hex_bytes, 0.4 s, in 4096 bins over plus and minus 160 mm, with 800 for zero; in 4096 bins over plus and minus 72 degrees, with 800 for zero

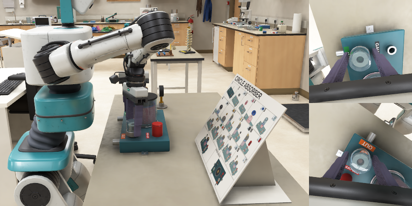R -84 436 1108, -7 100 -3, -43 0 90, 67. L -93 437 1369, 0 100 0, 100 0 4, 67. Base. Camera 506, 0 29 96, 100 1 0

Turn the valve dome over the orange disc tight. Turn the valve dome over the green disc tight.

7F87FC80A80C78D6D079A8008008008008008007A0800800800
